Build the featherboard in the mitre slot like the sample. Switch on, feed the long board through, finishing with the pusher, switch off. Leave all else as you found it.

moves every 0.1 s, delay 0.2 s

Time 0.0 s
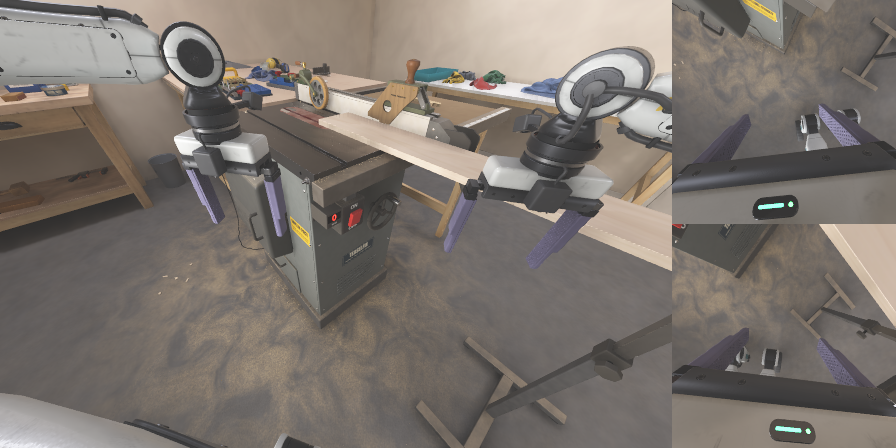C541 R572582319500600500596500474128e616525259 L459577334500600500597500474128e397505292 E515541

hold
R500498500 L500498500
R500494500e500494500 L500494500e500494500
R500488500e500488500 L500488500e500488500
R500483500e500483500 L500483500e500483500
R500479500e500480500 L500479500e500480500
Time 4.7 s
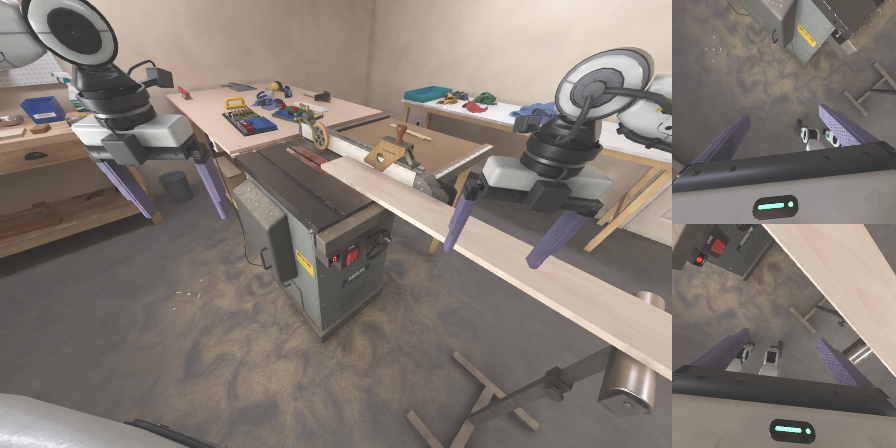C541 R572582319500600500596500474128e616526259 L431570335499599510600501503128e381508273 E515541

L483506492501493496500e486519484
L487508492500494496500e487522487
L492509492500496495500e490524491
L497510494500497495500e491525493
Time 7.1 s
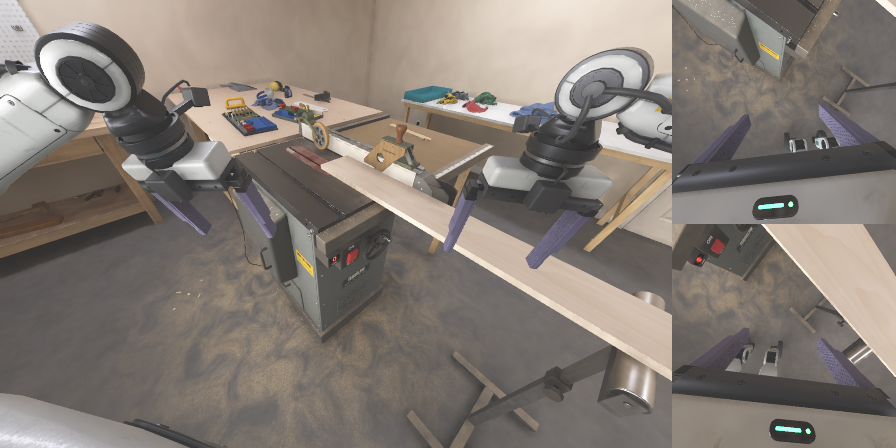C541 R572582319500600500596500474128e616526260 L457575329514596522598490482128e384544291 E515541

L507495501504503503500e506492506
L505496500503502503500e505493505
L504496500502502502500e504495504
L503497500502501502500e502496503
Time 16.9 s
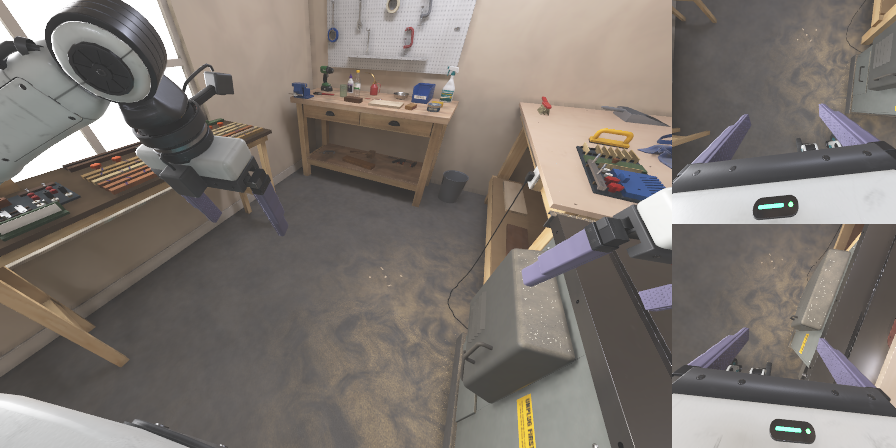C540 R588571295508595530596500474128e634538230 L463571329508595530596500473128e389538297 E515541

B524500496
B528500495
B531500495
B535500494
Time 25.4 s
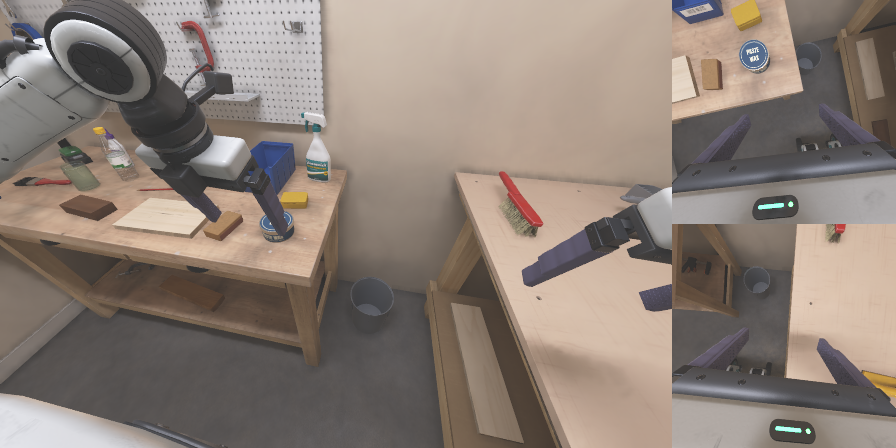C540 R588571295508595530596500474128e634538230 L463571329508595530596500473128e389538297 E515541

hold
hold
R512502493500507501460
R525505485499514502460
R538508478499521504460
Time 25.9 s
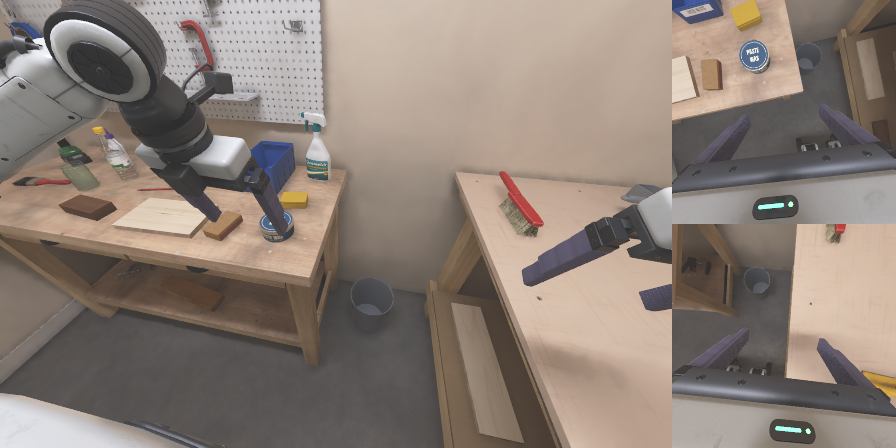C541 R588571295508595530596500474128e634538230 L463571329508595530596500473128e389537296 E515541

R546509474499526505500
R549509472498528505460
R549510471498528504464
R548510471498528504500
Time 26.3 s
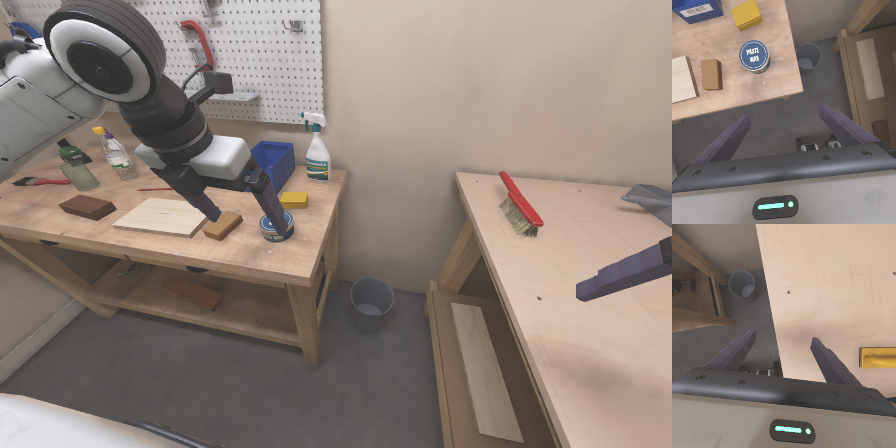C541 R603574286511596526584505446092e637540214 L463571329509595530596500473128e389538296 E515541

R549510471499528504500
R549510471499528504500
R548509471498528505500
R548509472498528505500
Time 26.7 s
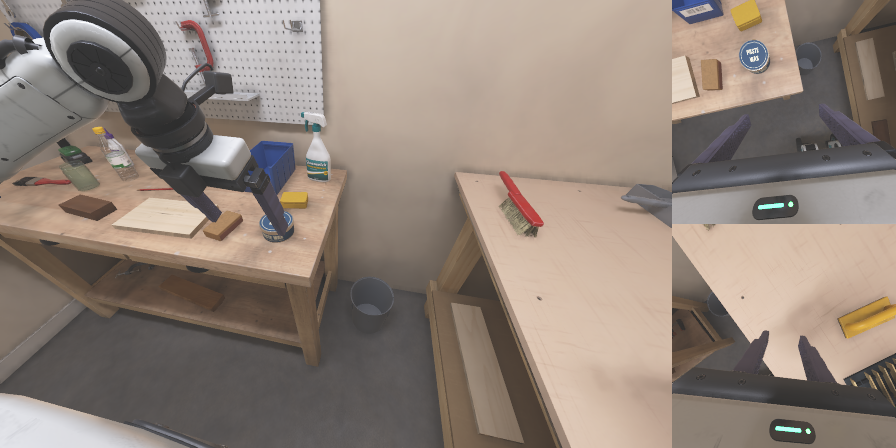C541 R625579273514597518554508416056e636540194 L463571329509595530596500473128e389538296 E515541

R548510472498528504500
R548510471498528504500e495500484
R547510471499528504500e496501489
R546509473499527504500e498501494
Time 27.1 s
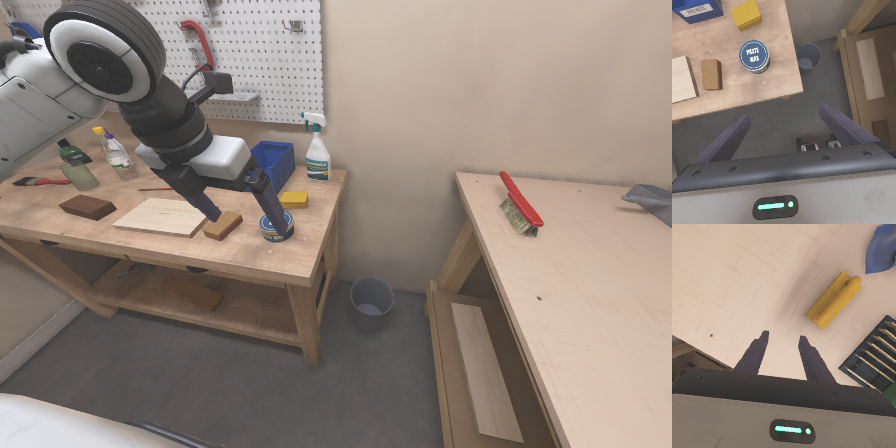C541 R646583261512599510513508401056e632539183 L463571329509595530596500473128e389538296 E515541

R544509474498526503500
R535507479498521503500
R525505486499514502500
R513502493500507500500
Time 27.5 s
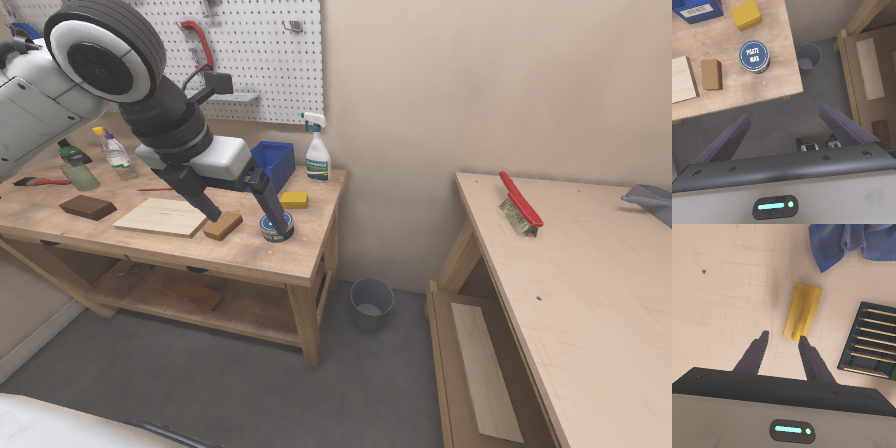C541 R666587249507600504471506404056e631539180 L463571329509595530596500473128e389538296 E515541

hold
hold
hold
hold
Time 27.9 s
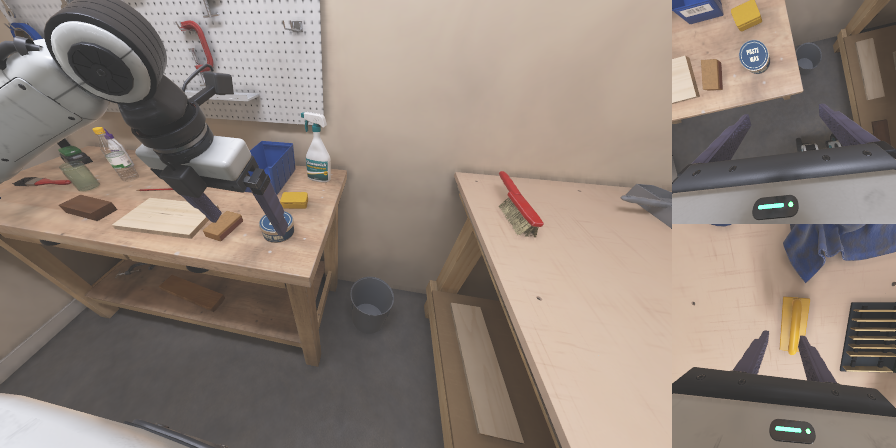C541 R673589245506600502458504409056e632539181 L463571329508595530596500473128e389538296 E515541

hold
hold
R498508493499497502500
R496517486498495505500
R497521486498495505500
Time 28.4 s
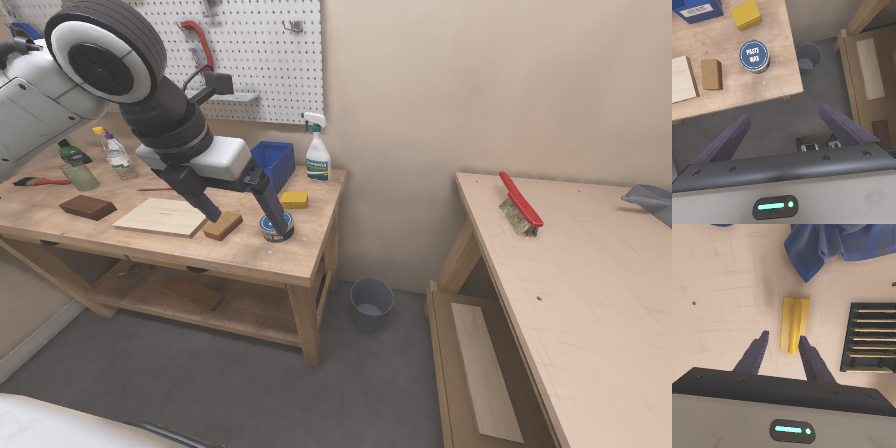C541 R673589244506600502459504409056e632539180 L463571329508595530596500473128e389538296 E515541

R498523490499497503500
R499524495
R499524499
R500522500
